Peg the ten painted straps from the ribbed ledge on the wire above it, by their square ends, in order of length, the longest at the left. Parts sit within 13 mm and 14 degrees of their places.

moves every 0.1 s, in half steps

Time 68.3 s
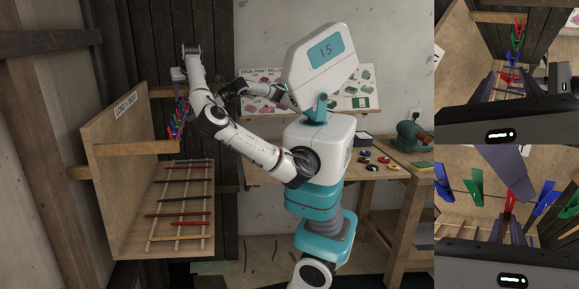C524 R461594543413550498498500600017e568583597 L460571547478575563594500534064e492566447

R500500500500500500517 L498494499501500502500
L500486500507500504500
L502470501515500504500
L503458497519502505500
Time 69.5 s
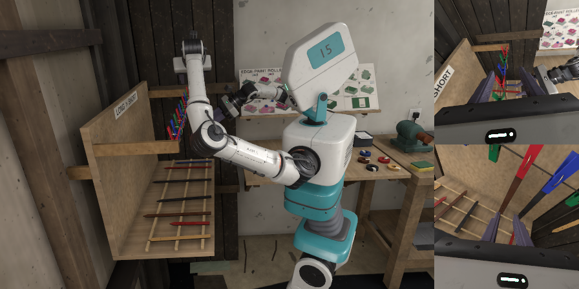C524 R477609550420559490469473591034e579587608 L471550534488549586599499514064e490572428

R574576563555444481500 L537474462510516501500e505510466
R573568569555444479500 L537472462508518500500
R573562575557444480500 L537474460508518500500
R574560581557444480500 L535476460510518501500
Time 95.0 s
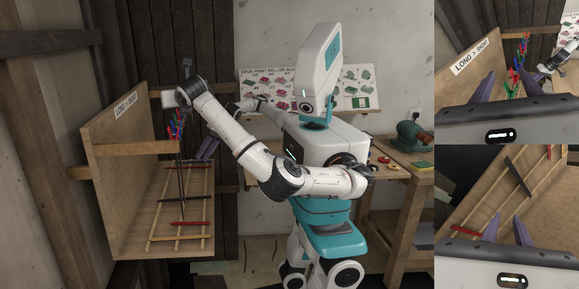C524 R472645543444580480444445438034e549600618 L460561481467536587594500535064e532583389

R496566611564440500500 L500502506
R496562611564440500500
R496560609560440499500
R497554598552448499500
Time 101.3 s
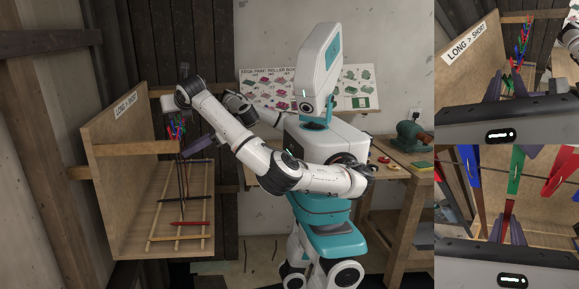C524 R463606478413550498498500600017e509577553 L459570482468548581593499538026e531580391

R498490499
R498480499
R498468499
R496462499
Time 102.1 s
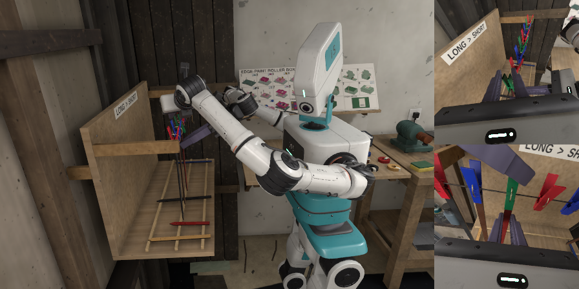C524 R463597478413550498498500600017e511574553 L459570482468548581593499538026e531580391

hold
hold
R498500499
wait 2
R500500500
L499506498498500501538
R498500499 L501506498
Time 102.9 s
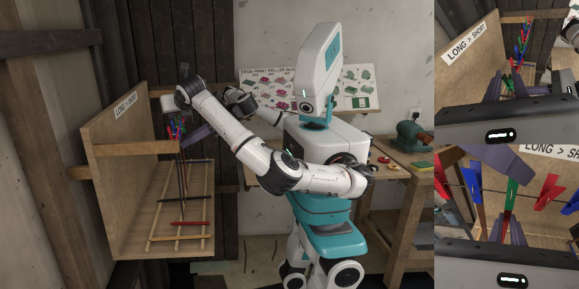C524 R463597478413550498498500600017e511574553 L459570482468548581593499537027e531580391

L502506499
L499502498
R500500500 L502500501
hold
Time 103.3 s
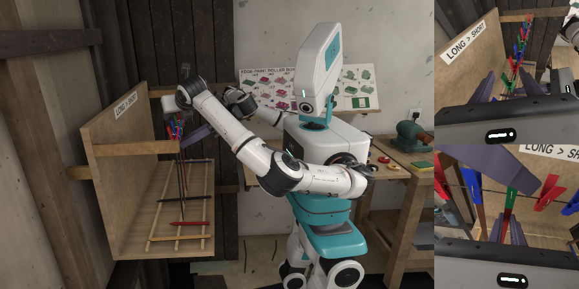C524 R462597478413549498498500600017e511574553 L460570481467549581593500538064e532581391

hold
hold
R500500500501500498517 L500496500502500501500
L502492501504500501500
L500486500508500502500
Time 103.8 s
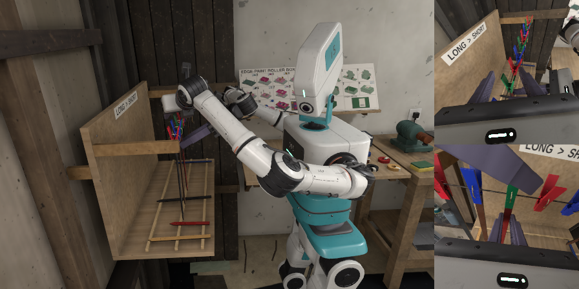C524 R462597478413550498498500600022e511574553 L460569482467547582593500538064e532581390

L500478500509500504500
L500474500511500505500
R502500501 L499472502513500505500e504502491
R516504502504496501500e510484509 L499472504513500505500
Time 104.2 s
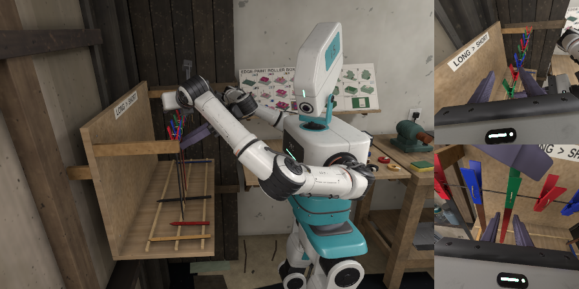C524 R463597478413550498497499600034e511574553 L460563482465538586593500538064e533582389

R532512504510488501500e516474519 L500472508513500505500
R540532513531468502500e513486538 L500476516509500504500
R540556521551448503500e507506562 L500484525507502504500
R531570531565436503500e508516579 L500492531
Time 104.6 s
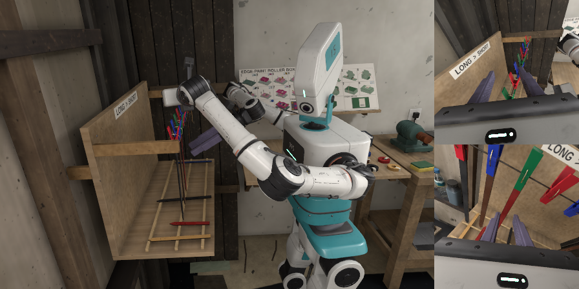C524 R471606481415550487469471591034e513571561 L460559486465531588593500537064e532582389

R522574533574428503500e506534586 L500500531500502500500
R514574535576424503500 L501502529496500499500
R507574535576424503500 L499506529497500497500
R505574536578424504500 L498508531497502497500
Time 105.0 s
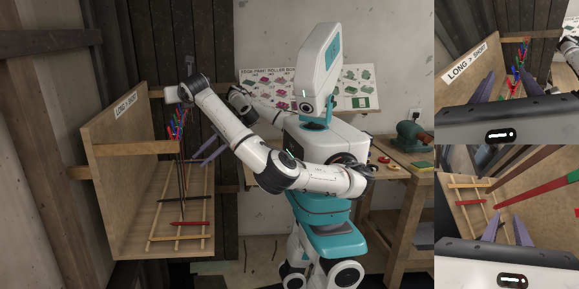C524 R474622489425560472434432532034e516579580 L460560492466534588593500536064e530581393

R503576536578422504500 L499508529496502499500
R499578535578422504500e520514542 L500506523
R497580534577424506500e512506524 L501504519498500499500
R498580532575424505500 L501502513
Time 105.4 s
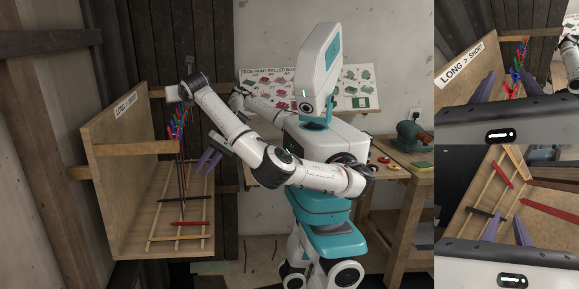C524 R474639496439575472441435452034e520582590 L460561497467536587593500536064e529579397

R496582532576424503500 L498500508498500499500
R496582532578424504500
R496576530575426505500
R497564526567434505500e481490462
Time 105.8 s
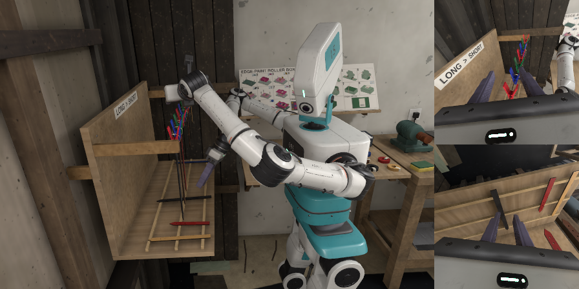C524 R473657503449585487485476404034e517583586 L460561498467536587593500536064e529579398

R496552522555446504500e484488465
R494538515534464503500
R494526509518480501500
R497514503508492500500
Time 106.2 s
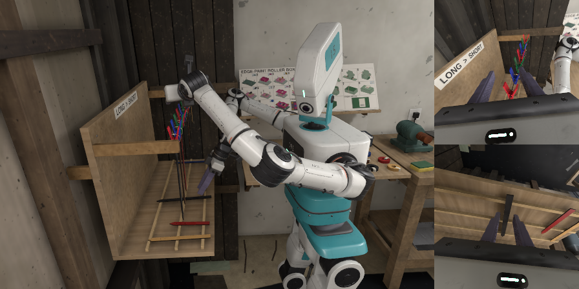C524 R472664506450587495509500400034e515583581 L460561498467536587593500536064e529579398

hold
hold
hold
R496508499 L500506500498500499500
R492516498 L500514500495500497500
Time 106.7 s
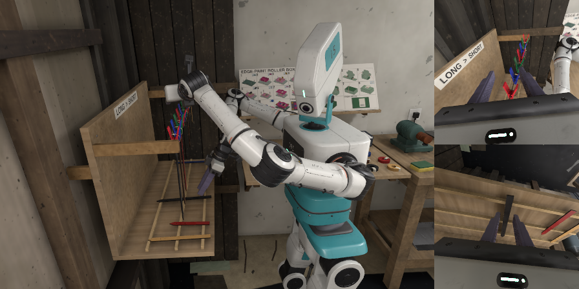C524 R472665506450587495509500400034e514583580 L460561498467537587593500536064e529579398

R488528499 L501520498487498495500
R486534498 L501524498483496494500
R490528497 L500528500485496494500
R494518498 L502532501491498496500
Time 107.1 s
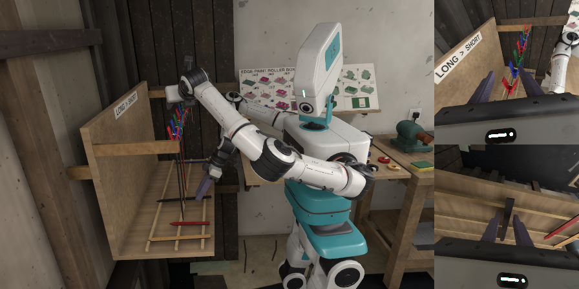C524 R469672506450587495509500400034e512587578 L460567498467547582593500537064e529576401

L502526501
R500504500 L500516500498500499500
hold
L500502500
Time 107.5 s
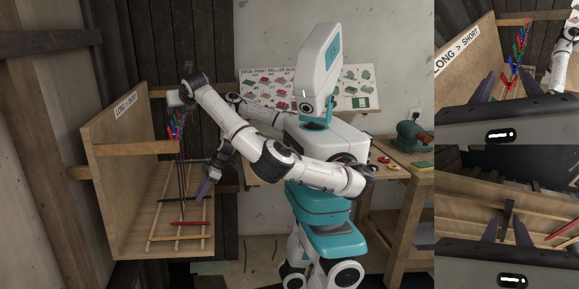C524 R469673505450587495509500400034e512587578 L460570498467549581593500538064e529577400

hold
hold
R500498500500500500466 L498500499500500500460
L496500501500500500460
L496500501500500500460
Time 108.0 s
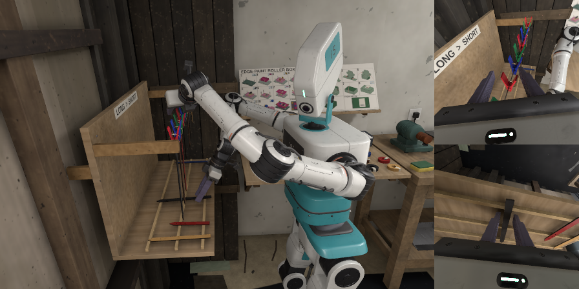C524 R469673505450587495509500400034e512587578 L460571498467549581593500538064e529577400

L496500501
L496500499
R498500499 L485502494500498500470
R499486498496506499500 L495504497500500500500
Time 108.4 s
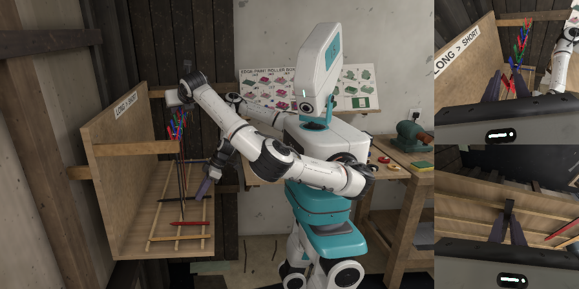C524 R469673506450587495509500400017e512587578 L459570498468549581593499537030e528577401

R499468498486514498500
R497452495465534499500
R496442491447554498500
R493434488435566495500e528506553
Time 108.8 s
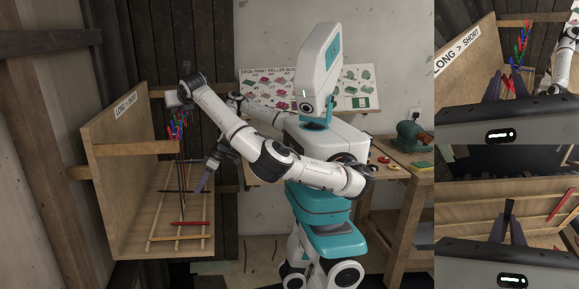C524 R468663504449585487484475404017e515587585 L459570498468548582593498538027e528577401

R493432486427572495500e527510546
R493430486424576497500e524512542
R493428486425576495500e517514529
R491426485425574495500e510512517
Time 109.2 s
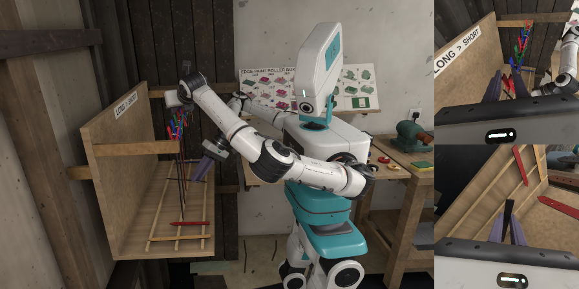C524 R467647502440575473440435454017e521589594 L459570498468548582592498538027e528577401

R491424485424574497500e503506505
R491424485424576497500e492500490
R491424485425576495500e482494475
R491426485425576495500e474490458
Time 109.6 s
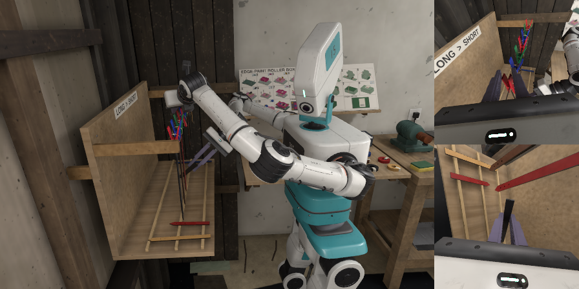C524 R466630499425560472434432532017e519590592 L459570498468548582592498538027e528577400

R491428485424576497500e469486446
R491432485424576497500e466484433
R491436485427574495500e468482425
R493444488435566495500e475480429
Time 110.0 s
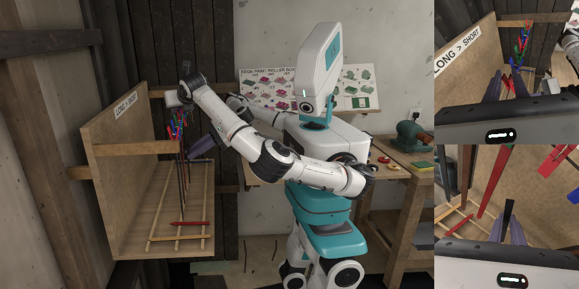C524 R464615496415551487469471590017e512586579 L459570498468548582592498538027e528577401

R496452491447554498500
R497462495465536499500
R497474497482518499500e503478482
R496486499492506500500
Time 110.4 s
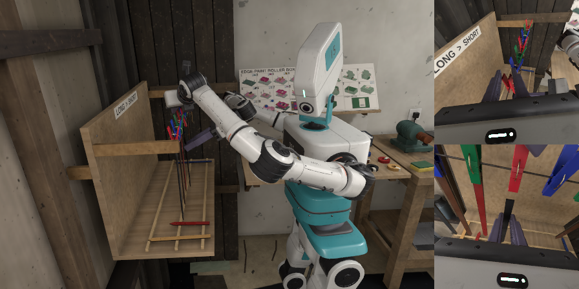C524 R463606494413550498497499600017e510582569 L459570498468548582592498538027e528577401

hold
hold
R501502498500500500500
hold
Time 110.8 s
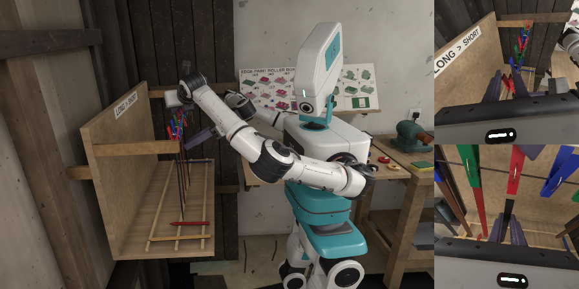C524 R463606494413550498497500600017e510581570 L459570498468548582592498538027e528577401

hold
R498500499
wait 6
R498490499
R498480499
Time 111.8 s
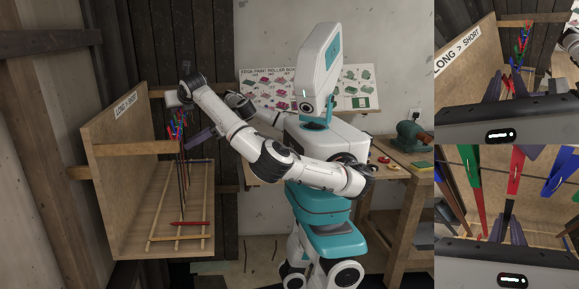C524 R463605494413550498497500600017e511581569 L459570498468548582592498538027e528577401

R496468499
R496462499
R496470499
R496480499
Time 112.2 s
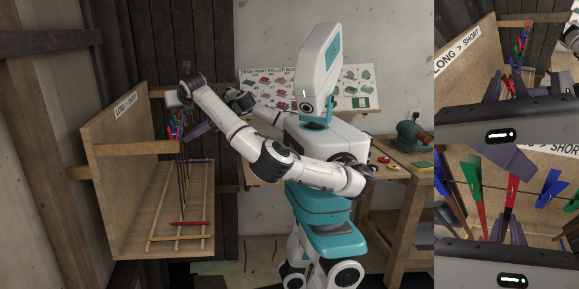C524 R462598494414550498497500600017e512578569 L459570498468548582592498538027e528577401

R498490499
hold
hold
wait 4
R498500499 L501504496495500503537
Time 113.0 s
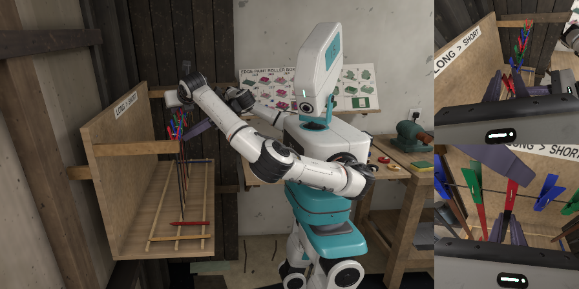C524 R462597494413550498497500600017e512578569 L459570498468548582592498538027e528577401

R496500499
L505504497
hold
R498502499
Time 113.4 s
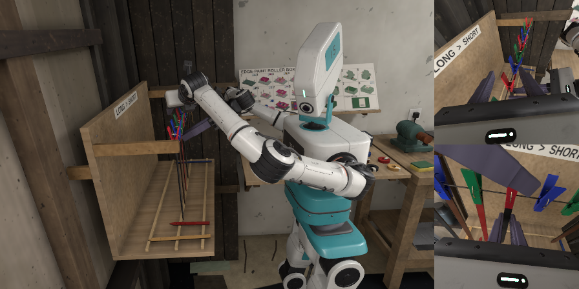C524 R462596494413550498497500600017e512578569 L459571498467549581592499538064e529577400

hold
hold
hold
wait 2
R500502500501500498517 L500496500502500501500
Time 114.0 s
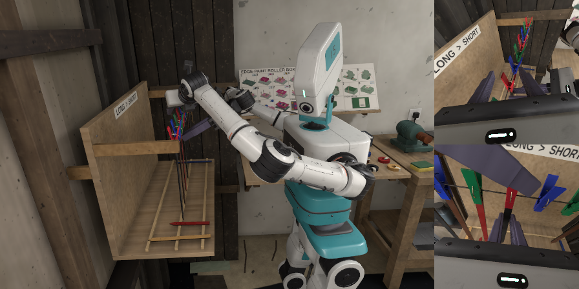C524 R462596494413549498497500600017e512578569 L460570498467549581593500538064e529577400

L500492500504500501500
L500486500507500504500
L500478500509500504500
L500472500511500505500
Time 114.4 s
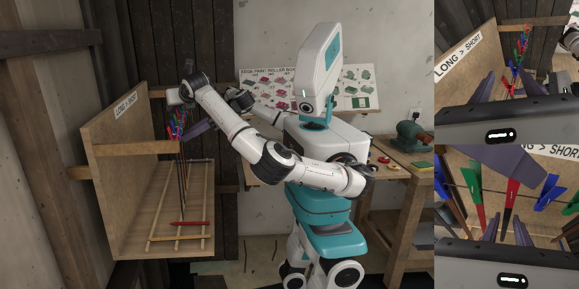C524 R462597494413550498497500600034e512578569 L460566498466543583592500538064e529578399

R502500501 L499472502513500505500
R516504500504496501500e509486506 L499472504515500506500
R533512500510490501500e517474513 L500472508513502505500
R549534496529472501500e515484522 L500476516509502504500
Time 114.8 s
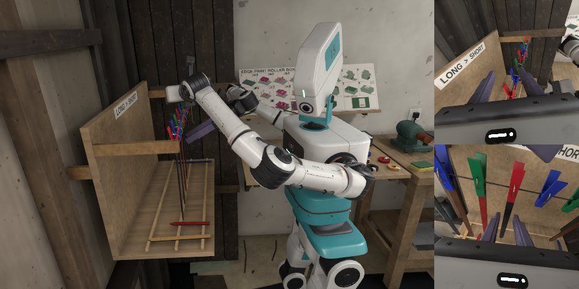C524 R467599494413550496491494599034e514575570 L460560499465534587593500537064e529579397

R555560488549450502500e509502527 L500484525508500502500
R543576472565434503500 L501494529
R528580456574426501500 L499500529500502500500
R515576442576424501500e487522493 L499504529496502499500
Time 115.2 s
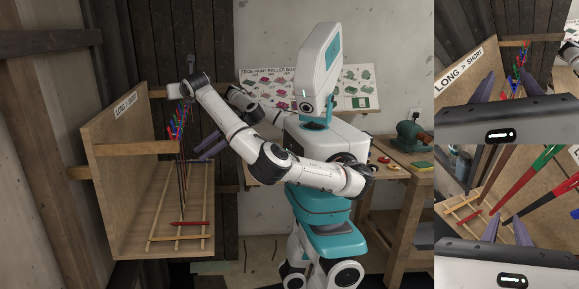C524 R475615487419555479448448568034e514577574 L459559506465532588593500537064e527579401

R507574434578422502500 L501506529496502499500
R502574430578422504500 L499506529496500499500
R500572428576424503500 L499506527496500499500
R498576429576424503500 L500506525
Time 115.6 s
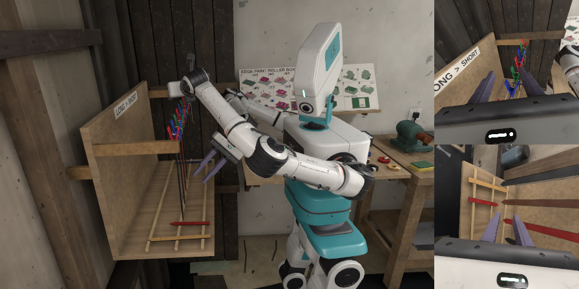C524 R475631471433569472431429492034e510579566 L460560512466535587593500536064e526577406

R495578431574422503500 L499504520498502499500
R497578433574424503500 L498502514
R496578437576424503500 L500502508498500499500
R498578437576424503500
